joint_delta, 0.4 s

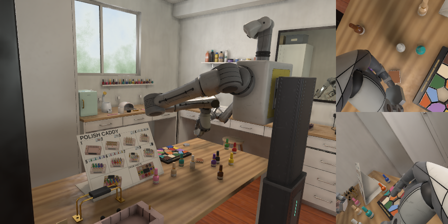R joints 61 63 -113 79 21 62 110, 538 -233 193, -57 75 -33, 79 61 4, 33, tips 13 17 134, 16 84 135, 7 47 81, -11 43 72. L joints 62 31 -85 141 53 -95 -86, 414 -3 198, 64 -31 -70, 63 -30 71, 21, tips 14 -24 134, 16 -75 135, 7 -48 68, -11 -46 60. Torso joints 849. Base. Camera -408 1081 579, 70 -69 -19, -70 -71 3

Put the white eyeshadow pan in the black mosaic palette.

R451490545518606501512499t500500500i500499500m500500500r500500500 L485525444485308587368485t499486497i502515496m500500500r500500500 T499 B500500500
